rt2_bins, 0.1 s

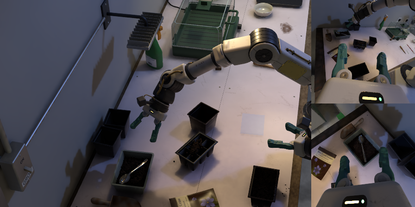R 600 -433 170, 70 16 -70, 34 -93 12, 72. L 353 -64 336, 28 -91 -29, -96 -29 -3, 72. Camera 1087 656 1378, -33 -66 -67, -87 49 -6

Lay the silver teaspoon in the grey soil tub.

1 128 128 128 128 128 128 0 128 128 128 128 128 128 0
